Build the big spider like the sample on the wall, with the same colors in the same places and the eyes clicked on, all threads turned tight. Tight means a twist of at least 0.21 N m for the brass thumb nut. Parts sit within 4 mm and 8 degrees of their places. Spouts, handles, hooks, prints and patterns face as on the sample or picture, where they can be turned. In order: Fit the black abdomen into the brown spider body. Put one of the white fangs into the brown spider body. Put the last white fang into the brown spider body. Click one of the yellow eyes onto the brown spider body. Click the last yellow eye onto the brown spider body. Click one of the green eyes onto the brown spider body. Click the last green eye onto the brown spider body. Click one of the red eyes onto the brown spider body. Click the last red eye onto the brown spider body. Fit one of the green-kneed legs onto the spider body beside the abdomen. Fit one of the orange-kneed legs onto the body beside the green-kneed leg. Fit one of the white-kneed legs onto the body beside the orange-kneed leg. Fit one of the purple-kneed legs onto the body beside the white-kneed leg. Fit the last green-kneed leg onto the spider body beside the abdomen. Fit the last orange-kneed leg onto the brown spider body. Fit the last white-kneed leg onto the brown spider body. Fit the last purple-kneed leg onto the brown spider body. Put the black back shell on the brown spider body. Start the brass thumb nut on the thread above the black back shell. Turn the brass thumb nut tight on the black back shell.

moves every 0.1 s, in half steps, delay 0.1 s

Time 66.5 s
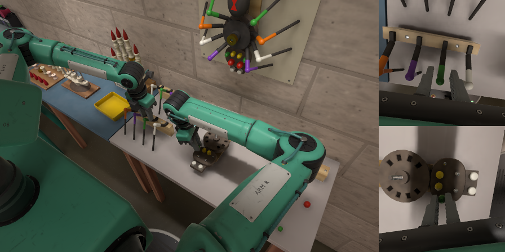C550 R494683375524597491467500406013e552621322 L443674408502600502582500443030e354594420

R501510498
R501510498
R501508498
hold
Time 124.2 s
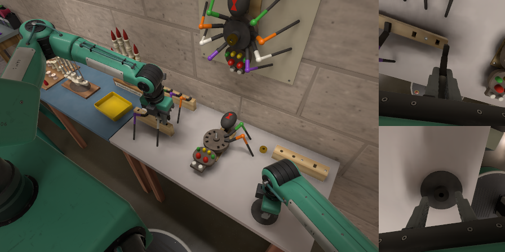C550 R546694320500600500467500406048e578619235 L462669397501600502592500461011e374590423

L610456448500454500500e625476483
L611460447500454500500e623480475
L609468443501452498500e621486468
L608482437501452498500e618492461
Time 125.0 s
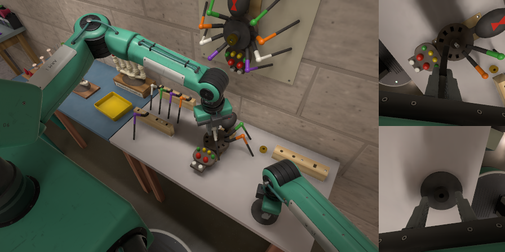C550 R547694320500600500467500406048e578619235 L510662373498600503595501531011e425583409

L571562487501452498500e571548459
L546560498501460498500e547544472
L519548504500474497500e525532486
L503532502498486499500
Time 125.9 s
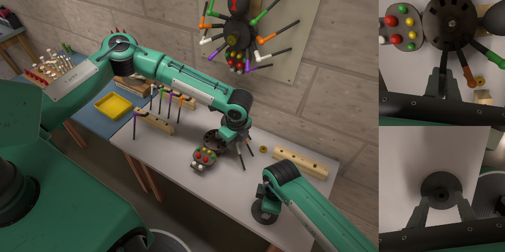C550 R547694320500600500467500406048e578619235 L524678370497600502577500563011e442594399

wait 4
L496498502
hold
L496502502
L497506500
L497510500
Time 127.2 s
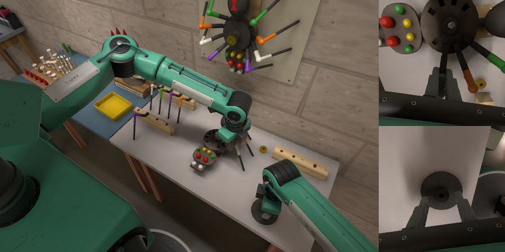C550 R547694320500600500467500406048e578619235 L524681371497600502577501563011e442596400

L497510500
L497510498
L497516498
L498498499
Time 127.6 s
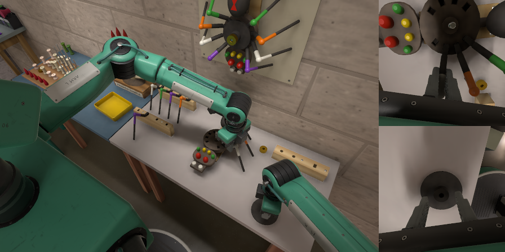C550 R546694320500600500467500406048e578619235 L524682371498600502577500563011e442597400

hold
hold
hold
hold
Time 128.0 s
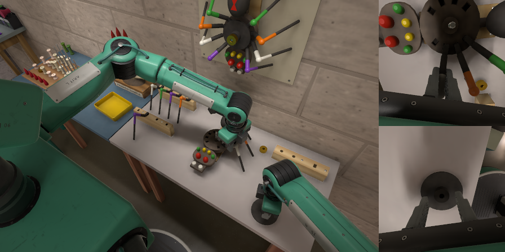C550 R547694320500600500467500406048e578619235 L524682371497600502577501564011e442597400

hold
L496482499
L496468499
L496472499
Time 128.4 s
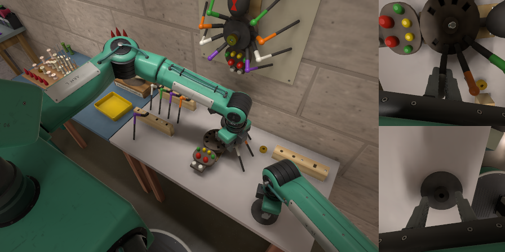C550 R547694320500600500467500406048e578619235 L524681371497600502577501563011e442597400

hold
hold
hold
L498500499
L500502500
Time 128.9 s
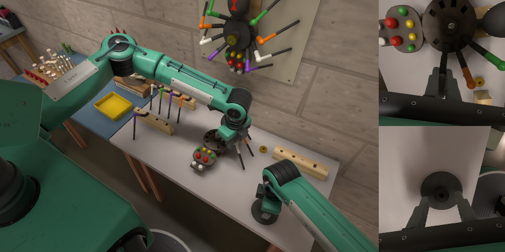C550 R547694320500600500467500406048e578619235 L524678371497600502577501563011e441595400

L500504500
L498506499
L498508499
L498510499
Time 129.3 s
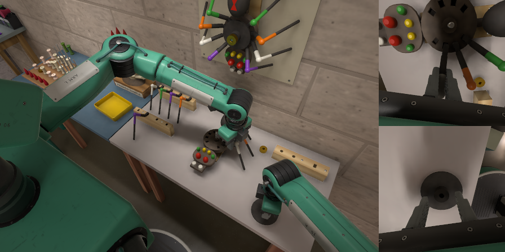C550 R547694320500600500467500406048e578619235 L524679371497600502577501563011e441596400

L498510499
L498512499
L498510499
L498510499
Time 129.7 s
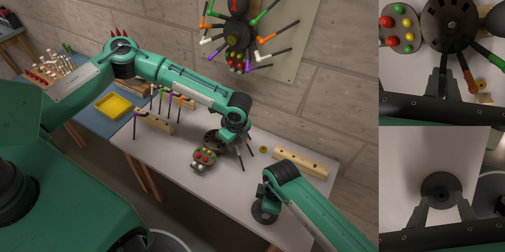C550 R547694320500600500467500406048e578619235 L524681371497600502577501563011e442597400

L498512499
L498498499
hold
hold
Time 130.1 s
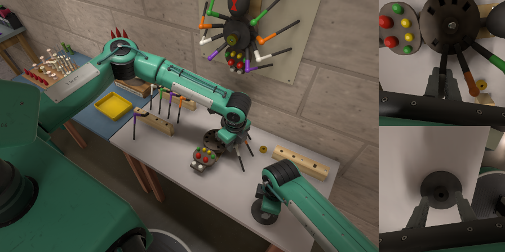C550 R546694320500600500467500406048e578619235 L524682371498600502577500563011e442598400

hold
hold
hold
L498480499
L496466499501502498500
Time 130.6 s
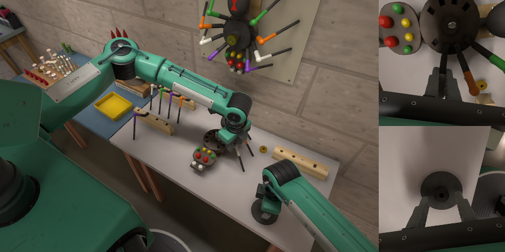C550 R547694320500600500467500406048e578619235 L524682371497600502577501563011e442598400

L496472499
hold
hold
L497498500
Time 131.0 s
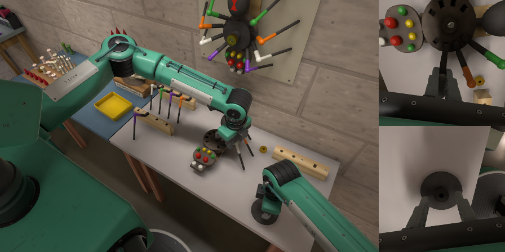C550 R547694320500600500467500406048e578619235 L524678371498600503578500563011e441596400

hold
L497498500497498498500
L497502500495498497500
L497506500
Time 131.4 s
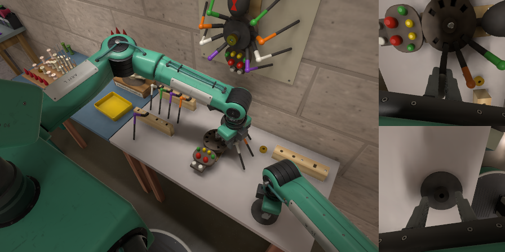C550 R547694320500600500467500406048e578619235 L524678371499600501577500563011e440596401

L497508500
L498510499
L498510499
L498510499
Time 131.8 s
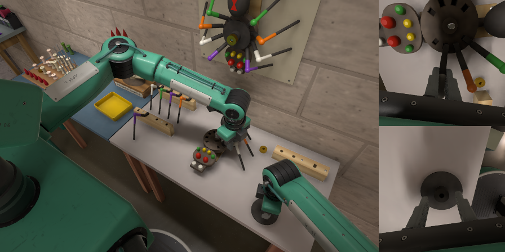C550 R547694320500600500467500406048e578619235 L524680371499600500577500563011e440598401

L497510500
L497510500
L497510500
L497510500
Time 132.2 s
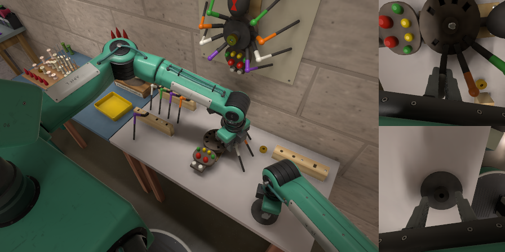C550 R547694320500600500467500406048e578619235 L524682371499600501577500563011e440599401

L497514500
L497498500
hold
hold
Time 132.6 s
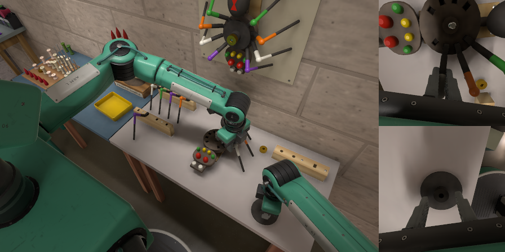C550 R547694320500600500467500406048e578619235 L524682371499600501577500563011e440599401

hold
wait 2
L497500500500502500500
L496506499
L494510501
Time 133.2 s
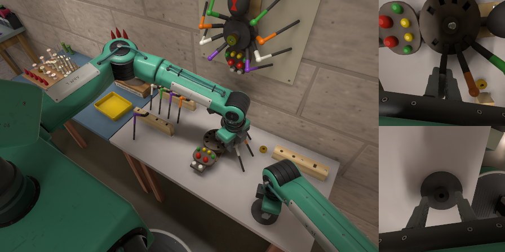C550 R547694320500600500467500406048e578619235 L524682371499600500578501563011e440600401

L494514501500502500500
L497498500500500500500
hold
hold
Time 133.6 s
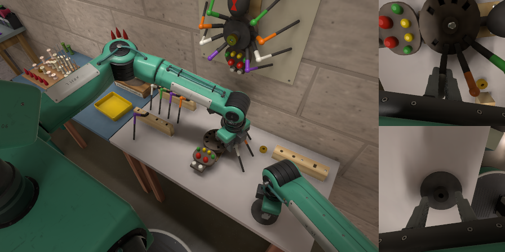C550 R547694320500600500467500406048e578619235 L524682371499600500578500563011e440600401

hold
hold
hold
L497498500500500500510
hold
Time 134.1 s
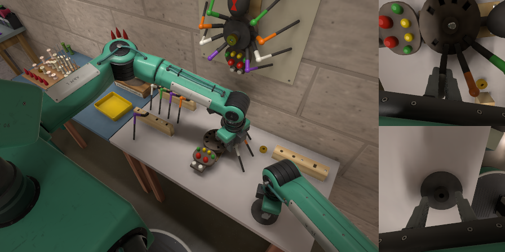C550 R547694320500600500467500406048e578619235 L524682371499600500578500563011e440600402

hold
hold
L498490499
L498474499
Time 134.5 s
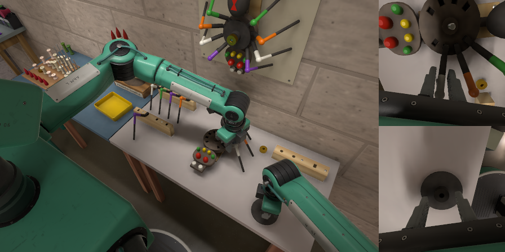C550 R547694320500600500467500406048e578619235 L524682371499600500578501563021e440600402

L496460499
L496450499500504500500
L483452507502514501500
L460460518502528501500e468476521
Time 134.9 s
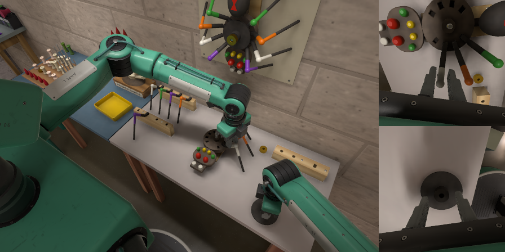C550 R547694320500600500467500406048e578619235 L524674371499600500579500561021e439596402

L430472536500536500500e441476539
L404482549500540500500e414484552
L388490558502540501509e397490555
L382492559502540501500e388490550
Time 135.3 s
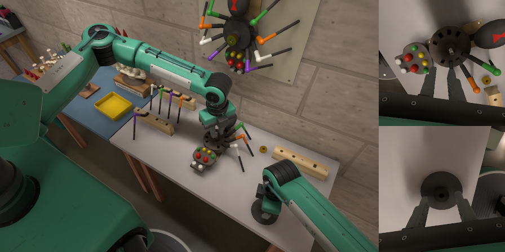C550 R547694320500600500467500406048e578619235 L508669380499600501593500538021e426591410

L383492557500540503500e389492542
L385492558500540503500e384496535
L384492560500540500500e380496527
L383494561500540500500e376498520
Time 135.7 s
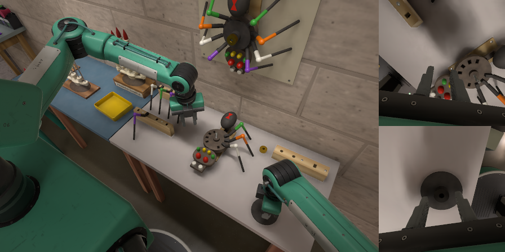C550 R547694320500600500467500406048e578619235 L483667392500600502600500509030e401589419

L384494563502540501500e376504512
L385494561502540501500e374506504
L383496557500540503500e376508495
L381500553500542503500e374512487
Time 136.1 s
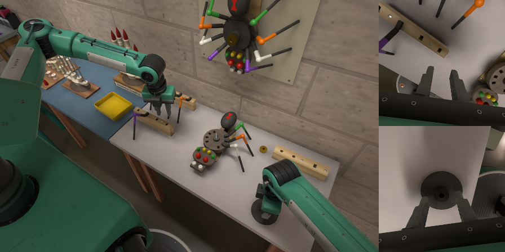C550 R547694320500600500467500406048e578619235 L459666405501600502598500479030e373589422

L386508546502542501500e382518480
L396518536500540500500e393518475
L420530526500534500500
L452542515502526501500
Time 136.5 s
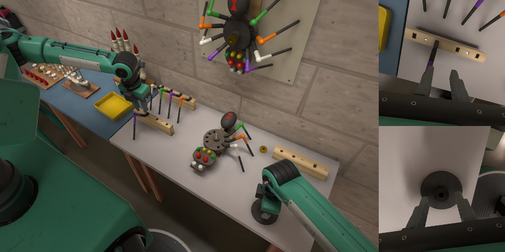C550 R546694320500600500467500406048e578619235 L436669415502600502587500452030e347592418

L478550507502516501500
L493550500
L498544499
L500534500
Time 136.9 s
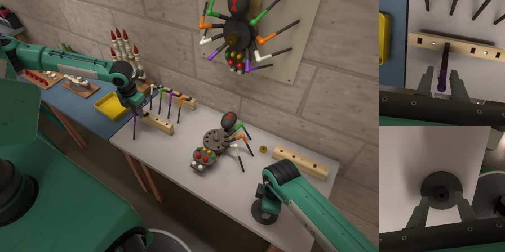C550 R546694320500600500467500406048e578619235 L432679416501600502582500443030e341597417

L498522499
hold
hold
hold
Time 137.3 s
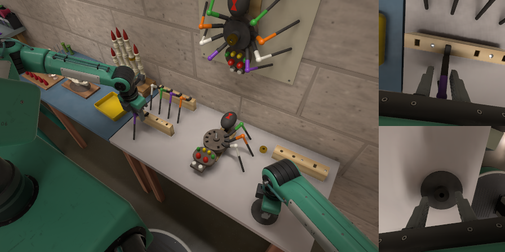C550 R546694320500600500467500406048e578619235 L432683416501600503582500443030e342599417

hold
hold
L501498498
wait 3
L498500499500500500470
hold
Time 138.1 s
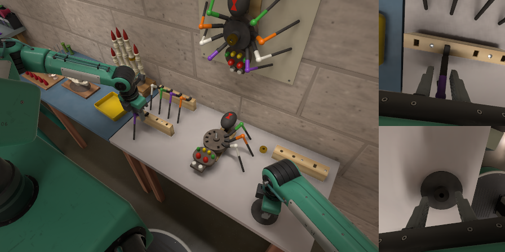C550 R546694320500600500467500406048e578619235 L432683416501600503582500443030e343599417

hold
L498498499
L498490499
L498478499
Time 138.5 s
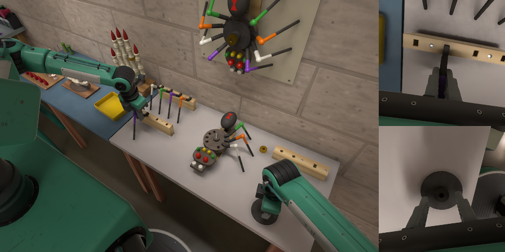C550 R546694320500600500467500406048e578619235 L432684416502600502582500443011e343599417

L498464499500498500500e497480498
L500456497
L514452488500492500500
L537456472500484500500
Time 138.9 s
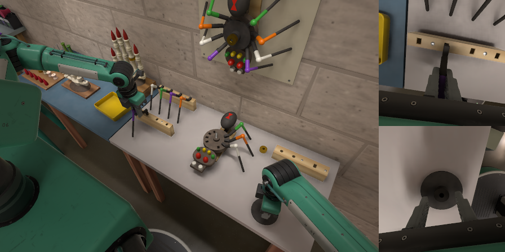C550 R546694320500600500467500406048e578619235 L432677416502600502583500444011e342596417

L565464453500478500500
L590472439500476500500e605478525
L605478428500476500500e626474523
L608480424500478500500
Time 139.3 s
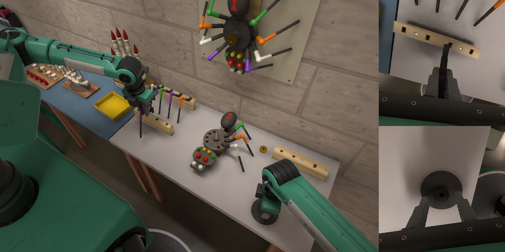C550 R546694320500600500467500406048e578619235 L445670407501600502590500457011e355592420

L605480425501478498500
L607478426500476497500e632488498
L607478426498476499500e634486487
L608476427498478499500e627486480
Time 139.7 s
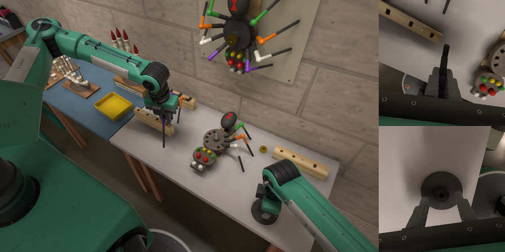C550 R547694320500600500467500406048e578619235 L468666392500600503596501473011e383588422

L607480429500478497500e624492470
L608488432501478498500e622496464
L606510438501480498500e622510457
L605532445500480497500e614528454
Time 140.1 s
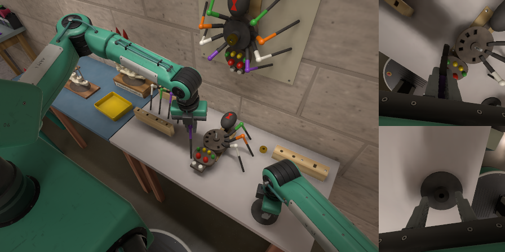C550 R547694320500600500467500406048e578619235 L492662377499600503599501489011e411586416

L590550456500478497500e593542458
L566560469500476497500e572544465
L539554483500480497500
L513540495501486498500
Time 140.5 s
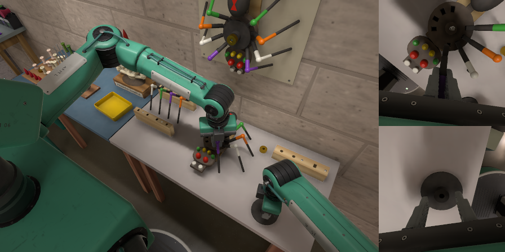C550 R547694320500600500467500406048e578619235 L512671367499600503600501506011e432592407

L500522500501492498500
L497508500
hold
hold
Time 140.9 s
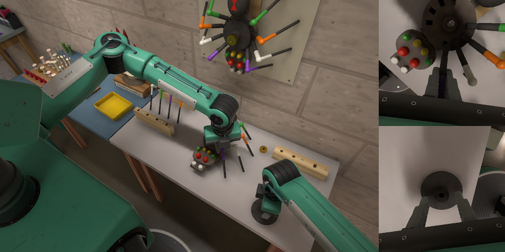C550 R546694320500600500467500406048e578619235 L514677366500600503599500513011e434596405

hold
hold
L494500501
hold
hold
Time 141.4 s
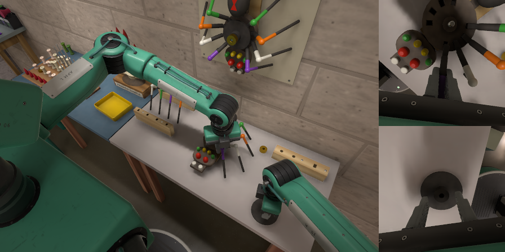C550 R547694320500600500467500406048e578619235 L514678366500600503599500513011e434596405

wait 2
L498500503
L498504503
L499508502
L497510500
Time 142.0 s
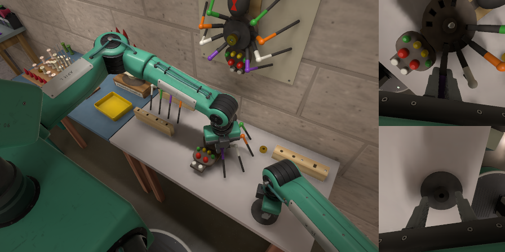C550 R547694320500600500467500406048e578619235 L514678367500600503599500513011e434596406

L497510500
L497508500
L498508499
L498510499
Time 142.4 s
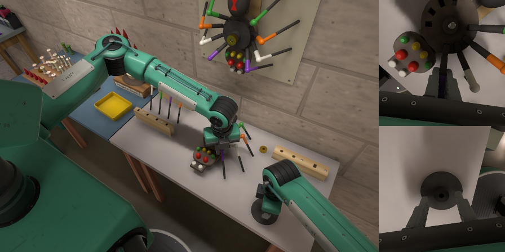C550 R547694320500600500467500406048e578619235 L514681367500600503599500513011e434598406

L498510499
L497510500
L497510500
L497506500
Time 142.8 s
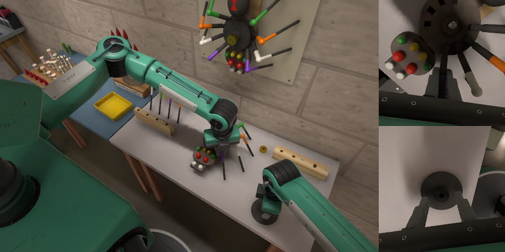C550 R547694320500600500467500406048e578619235 L514683366500600503599500512011e435600406

hold
hold
L497498500
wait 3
L497498500500500500510
hold
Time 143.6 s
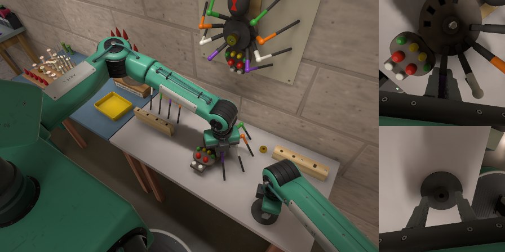C550 R547694320500600500467500406048e578619235 L514684367500600503599500513011e435600406

hold
hold
L498496499
L498484499
L497470498500498500500
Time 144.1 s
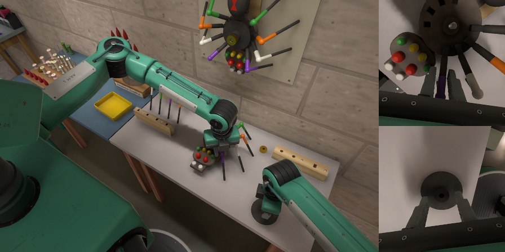C550 R547694320500600500467500406048e578619235 L514684367499600503599500513021e435600406

L497458498500494500500
L493452503500488500500
L482456519500468500500
L467466540498446499500e463476521
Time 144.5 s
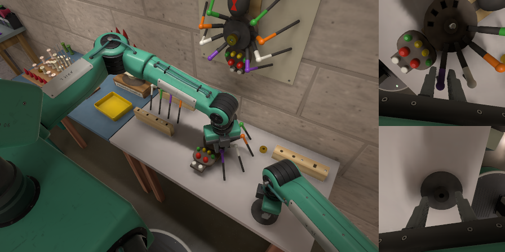C550 R547694320500600500467500406048e578619235 L513676367499600503599500517021e433596406

L447476568498434499500e436480535
L432482589498430499509e419482541
L424486600498428499500e409488541
L423488602498430499500e405494538
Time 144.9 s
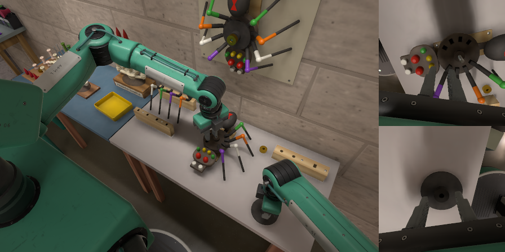C550 R547694320500600500467500406048e578619235 L504670380499600502581500558030e420591413

L424490603498430499500e406496532
L427488605498428499500e409492524
L429484607500428497500e416494519
L430484609501428498500e419496514
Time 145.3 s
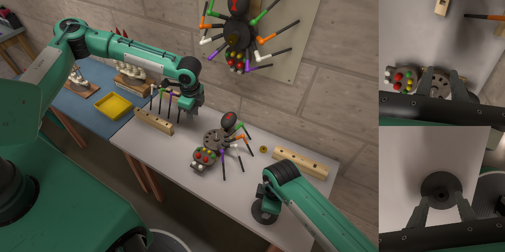C550 R547694320500600500467500406048e578619235 L488668402499600500541501591030e400589420

L431486611501428498500e427498509
L432488609501430498500e432500506
L433490607501430498500e439500503
L431496603500428497500e447504502
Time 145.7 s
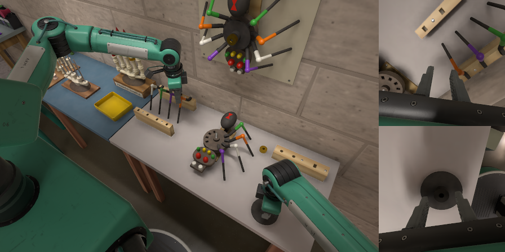C550 R547694320500600500467500406048e578619235 L474665426501600500488500599030e383588422

L433508595501428498500e457508501
L439520582501430498500e467514501
L457532558501438498500e482516502
L472536536501446498500
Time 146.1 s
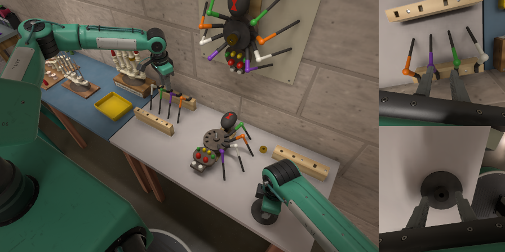C550 R546694320500600500467500406048e578619235 L460667446501600501439500580030e372589422

L486530517503462500500
L494522505502476501500
L497510500
hold
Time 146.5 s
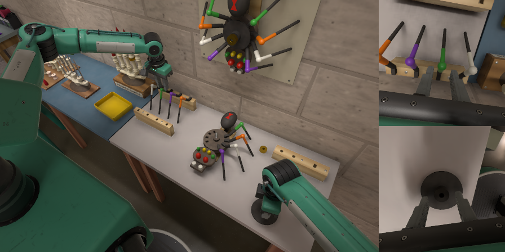C550 R546694320500600500467500406048e578619235 L457674452501600502418500558030e371592423

L498498499501500498500
hold
hold
hold
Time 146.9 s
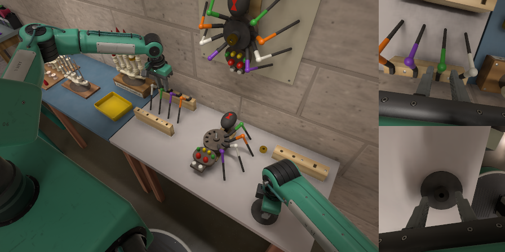C550 R546694320500600500467500406048e578619235 L456675452501600502418500557030e370593423

hold
L500496497
hold
L500498497
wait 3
L500506500
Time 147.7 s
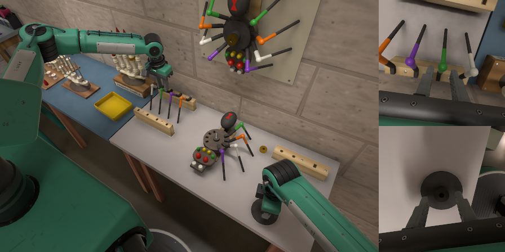C550 R546694320500600500467500406048e578619235 L457674452501600502418500557030e370593423

L500516500
L500530500
L502538501
L502542501
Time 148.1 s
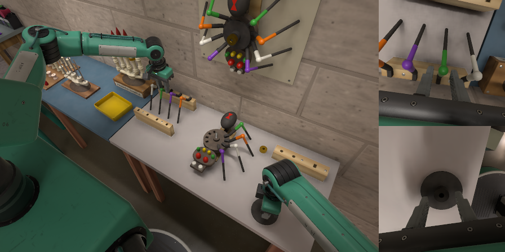C550 R546694320500600500467500406048e578619235 L457679452501600502418500557030e371594423

L502536501
L500528500e512512501
L499516502500500500470e512508501
L498506499e507502500
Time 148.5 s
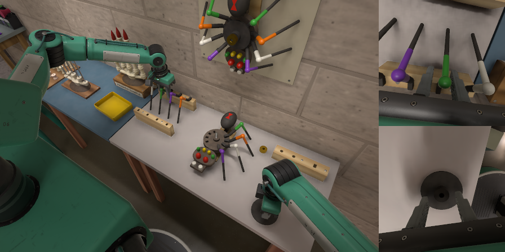C550 R546694320500600500467500406048e578619235 L458687452501600502418500557027e373598423

hold
L498500499
L498498499
L498486499
